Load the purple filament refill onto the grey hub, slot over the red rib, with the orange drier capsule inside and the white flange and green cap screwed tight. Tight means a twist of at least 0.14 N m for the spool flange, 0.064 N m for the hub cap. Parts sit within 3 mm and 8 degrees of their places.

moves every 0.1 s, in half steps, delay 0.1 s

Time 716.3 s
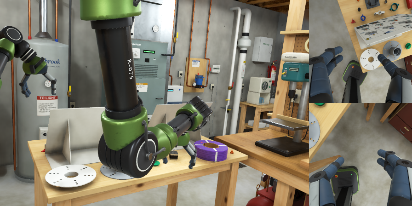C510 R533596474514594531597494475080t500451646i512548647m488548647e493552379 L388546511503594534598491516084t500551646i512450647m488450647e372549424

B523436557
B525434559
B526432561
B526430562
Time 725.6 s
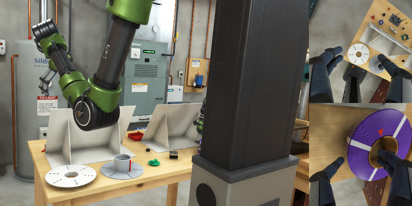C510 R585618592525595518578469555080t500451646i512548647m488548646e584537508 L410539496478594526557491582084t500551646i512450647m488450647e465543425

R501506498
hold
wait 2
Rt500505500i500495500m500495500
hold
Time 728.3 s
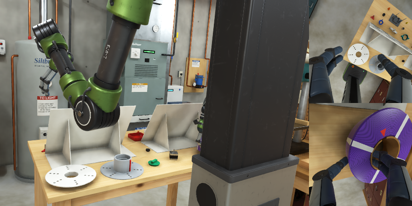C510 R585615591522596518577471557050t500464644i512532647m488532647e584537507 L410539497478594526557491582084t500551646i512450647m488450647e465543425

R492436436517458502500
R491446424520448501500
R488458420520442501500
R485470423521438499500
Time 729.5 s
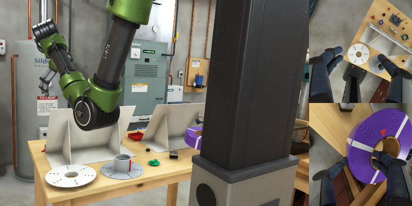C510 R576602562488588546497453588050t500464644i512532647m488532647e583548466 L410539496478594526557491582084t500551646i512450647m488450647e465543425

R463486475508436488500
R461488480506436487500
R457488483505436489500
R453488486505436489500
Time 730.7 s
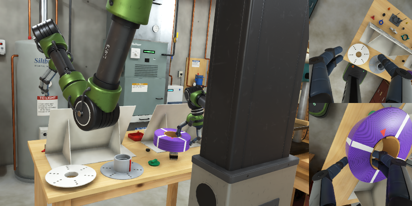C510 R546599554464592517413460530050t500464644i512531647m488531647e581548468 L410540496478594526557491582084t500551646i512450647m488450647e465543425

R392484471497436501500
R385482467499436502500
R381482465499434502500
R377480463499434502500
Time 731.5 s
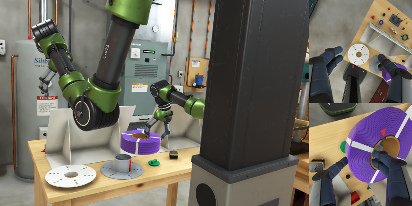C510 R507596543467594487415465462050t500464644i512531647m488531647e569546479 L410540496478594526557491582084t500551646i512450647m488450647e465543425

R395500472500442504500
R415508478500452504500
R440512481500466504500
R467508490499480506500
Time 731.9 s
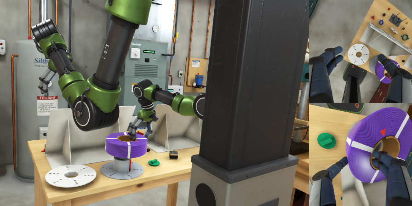C510 R489598538474594478431466436050t500464644i512531647m488531647e559543483 L410540496478594526557491582084t500551646i512450647m488450647e465543425

R487502494
hold
R503494499
hold
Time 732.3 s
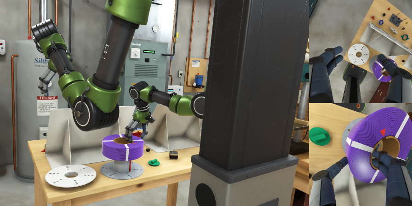C510 R486599537475594477436466432050t500464644i512531647m488531647e557542484 L410540496478594526557491582084t500551646i512450647m488450647e465543425

hold
R503492499496500503500
hold
R503494499
R504498497496500503500
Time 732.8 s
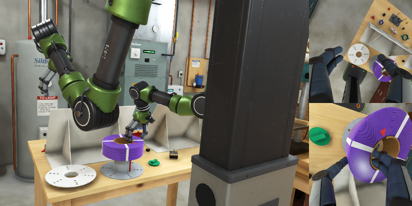C510 R486599537475594477435466432050t500464644i512531647m488531647e557542484 L410540496478594526557491582084t500551646i512450647m488450647e465543425

R504504497495500502500
R504510497493502501500
R504516497
R504518497
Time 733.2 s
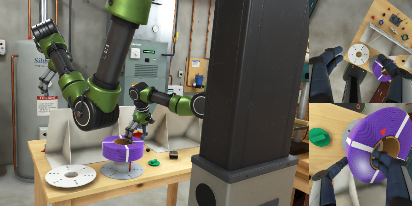C510 R486601537475594476435465432050t500464644i512531647m488531647e557542484 L410540496478594526557491582084t500551646i512450647m488450647e465543425

R504520497496500503500
R504522497
R503526499
R503530499
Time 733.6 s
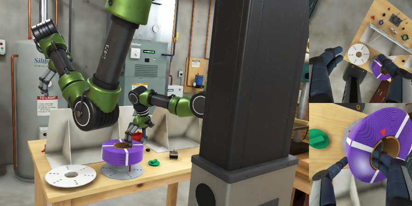C510 R486605537476594475434465433050t500464644i512531647m488531647e556542484 L410540496478594526557491582084t500551646i512450647m488450647e465543425

R503534499
R504534500
R504530500
R504522500
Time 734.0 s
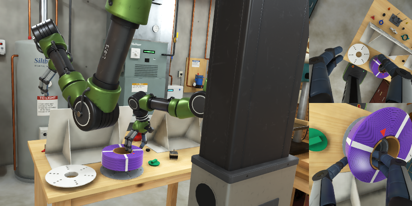C510 R486612536476594475435465433050t500464644i512531647m488531647e555541485 L410540496478594526557491582084t500551646i512450647m488450647e465543425

R503510499
hold
R503496499
R503494499496500503500
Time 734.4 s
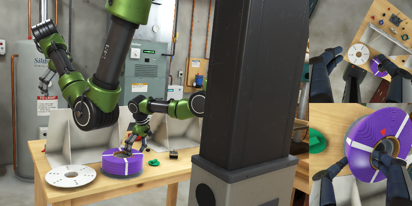C510 R486616537476594475435465433050t500464644i512531647m488531647e555541485 L410540496478594526557491582084t500551646i512450647m488450647e465543425

hold
hold
hold
hold
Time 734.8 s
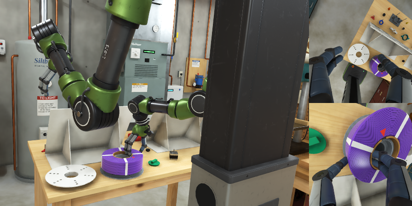C510 R486616537476594474435465433050t500464644i512531647m488531647e555541486 L410540496478594526557491582084t500551646i512450647m488450647e465543425

R503500499497500501500t500513498i500488497m500488497
Rt500501500i500499500m500499500
Rt500499500i500501500m500501500
Rt500498500i500502500m500502500
R504498497t500497500i500504500m500504500
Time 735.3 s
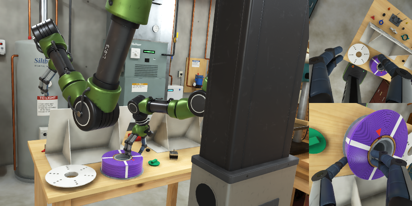C510 R486616537476594474435465433054t500461645i512532647m488532647e554541486 L410539496478594526557491582084t500551646i512450647m488450647e465543425

Rt500493500i500511500m500511500
Rt500492501i500511500m500510500
Rt500496501
Ri500503499
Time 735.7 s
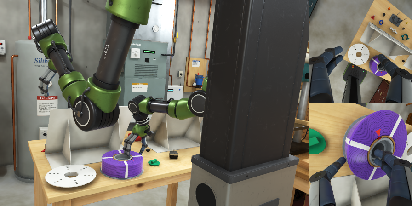C510 R486616536476593473435464433071t500454645i512542647m488542647e555541486 L410540496478594526557491582084t500551646i512450647m488450647e465543425

Rt500501500
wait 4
R503498499
hold
hold
R504490500t500508500i500491500m500492500
R504480500t500512500i500488500m500488500
R504462500t500512500i500488500m500488500
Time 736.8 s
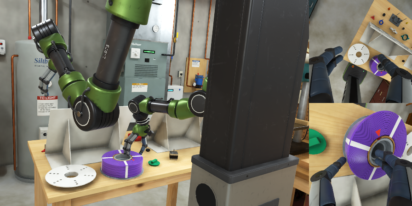C510 R487615536476593473435464433064t500459646i512540646m488540647e555541486 L410540496478594526557491582084t500551646i512450647m488450647e465543425

R504444500504500500500t500512500i500488500m500488500
R510420503513502500500t500499500i500488501m500488500
R521400508527502500500t500504499i500497500m500496499
R533386519543504499500t500508498i500495499m500494498
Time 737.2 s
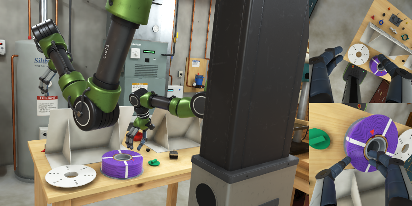C510 R488605537476594478434467432041t500467646i512525647m488525647e557542484 L410540496478594526557491582084t500551646i512450647m488450647e465543425

R547378528556504499500t500504500i500497500m500497500
R556376539559504498500t500504500
R562376546555502498500t500503501
R564376552542500496500i500499500
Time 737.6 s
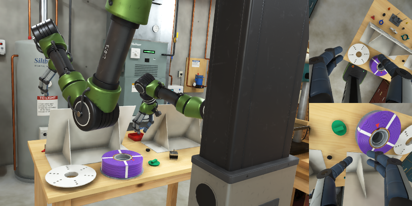C510 R495585543476597507433489427033t500473645i512523647m488522647e564545477 L410540496478594526557491582084t500551646i512450647m488450647e465543425

R564376556530500495500t500502500i500499500m500499500
R563376558519500494500t500509497i500492497m500492497
R562378560513498493500t500502500i500499500m500499500
R559386556510498494500i500501500m500502500
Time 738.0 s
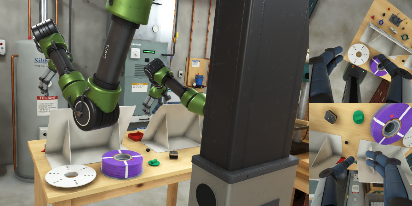C510 R505565553478595524433503426022t500479644i512518646m488518646e567546475 L410540496478594526557491582084t500551646i512450647m488450647e465543425

R554400549507498495500m500504501
R544422538506500496500
R532444525504500496500
R518468513
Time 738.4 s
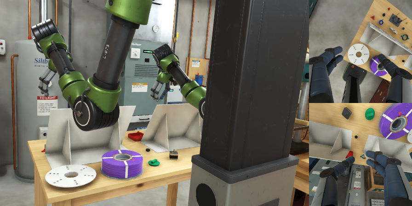C510 R513549561480594527434507425026t500478645i512521646m488521646e564544481 L410540496478594526557491582084t500551646i512450647m488450647e465543425

hold
hold
hold
hold
B502498501
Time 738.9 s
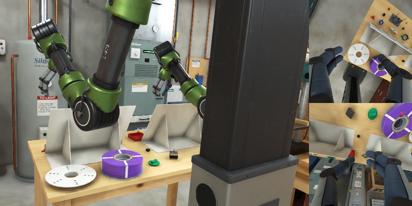C510 R514546563481594528434509425027t500478645i512521646m488521646e563544483 L410540496478594526557491582084t500551646i512450647m488450647e465543425

B506492504
B512484507
B519476510
B526469514
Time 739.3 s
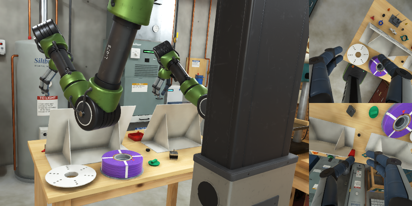C510 R514545566481594528435509425027t500478645i512521646m488521646e564544487 L410539498478594526556490582084t500551646i512450647m488450647e466543428

B532462517
B536457519
B540453521
B542450523
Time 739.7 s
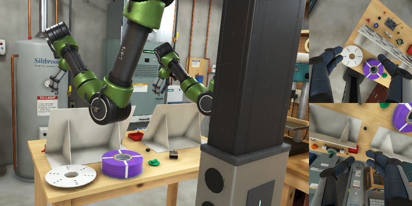C510 R513546586480594527439509421027t500478645i512521646m488521646e567544507 L413540513476594524552491585084t500551646i512450647m488450647e472542443

B544447524
B545447524
B544447523
B542449522
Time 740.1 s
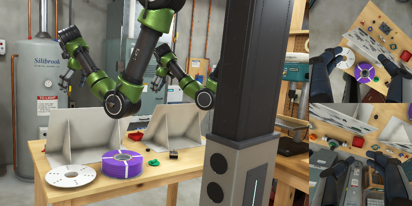C510 R510546611478594525445509417027t500478645i512521646m488521646e569544535 L416539531475594523545491589084t500551646i512450647m488450647e479543465

B540453521
B536458520
B531463517
B525469514
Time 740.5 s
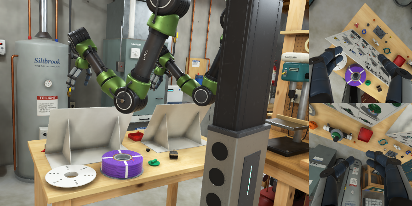C510 R506546633476594523450509414027t500478645i512521646m488521646e570544561 L417540548473594521540491591084t500551646i512450647m488450647e484543485

B519476510
B513484507
hold
hold
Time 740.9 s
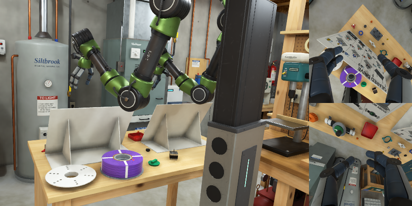C510 R504546643475594523452509413027t500478645i512521646m488521646e569544575 L417539555473594520537491592084t500551646i512450647m488450647e486543496

hold
hold
hold
hold
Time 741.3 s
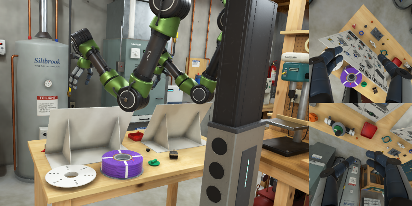C510 R504546641476594523452509413027t500478645i512521646m488521646e569544575 L417539553473594520537491592084t500551646i512450647m488450647e486543496

hold
hold
hold
hold
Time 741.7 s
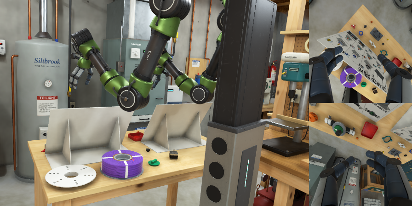C510 R504546643476594523452509413027t500478645i512521646m488521646e569544575 L417540555473594520537491592084t500551646i512450647m488450647e486543497

hold
hold
hold
R511506510
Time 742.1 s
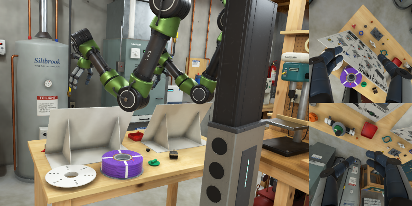C510 R504546642476594523452509413027t500478645i512521646m488521646e569544575 L417540554473594520537491592084t500551646i512450647m488450647e486543497

R521516521503498499500
R538532541504498497500
R552546557505496494500
R567560576506494492500
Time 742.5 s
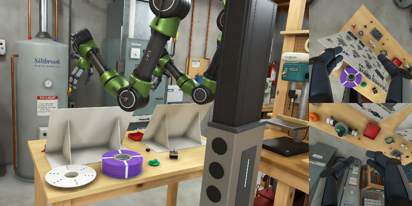C510 R507549647476594524453510412027t500478645i512521646m488521646e571544575 L417540554473594520537491592084t500551646i512450647m488450647e486543497

R576570589506494492500
R581576597508494493500
R583578597509494491500
R582580595511492492500
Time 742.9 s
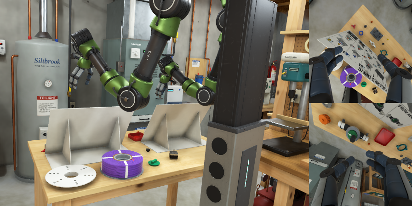C510 R519561662480594526457515411027t500478645i512521646m488521646e578546575 L417540554473594520537491592084t500551646i512450647m488450647e486543497

R582580595512494490500
R581580597509494491500
R581578597505494489500
R581576601496492487500
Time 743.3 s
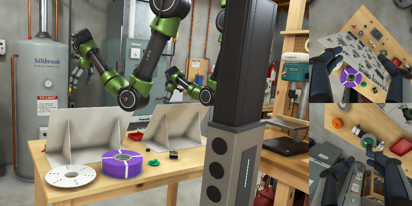C510 R532575678484594530461522410027t500478645i512521646m488521646e582546576 L417539554473594520537491592084t500551646i512450647m488450647e486543497

R581572603487492485500
R581572605477492484500
R578572604469492482500
R571572596466492483500
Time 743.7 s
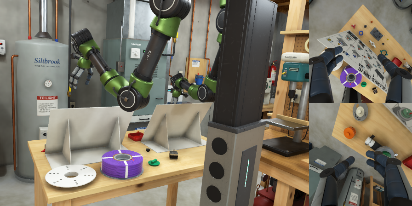C510 R546588695491597521467517407027t500478645i512521646m488521646e581544586 L417539554473594520537491592084t500551646i512450647m488450647e486543497

R560568581467494486500
R546556556474496489500
R530540535483496494500
R515522514493498496500
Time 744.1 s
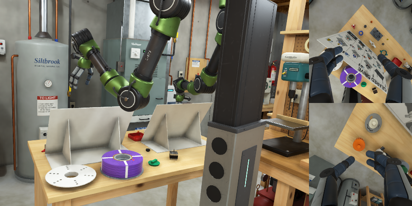C510 R555600709499600502472501404027t500478645i512521646m488521646e578534607 L417539554473594520537491592084t500551646i512450647m488450647e486543497

hold
R501500498
hold
hold
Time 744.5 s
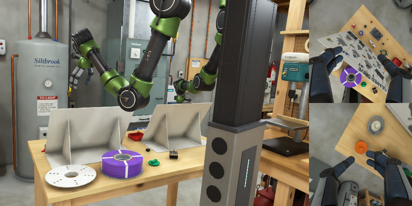C510 R556602710500600500472500404027t500478645i512521646m488521646e577532611 L417539554473594520537491592084t500551646i512450647m488450647e486543497

hold
hold
hold
hold
R500498496
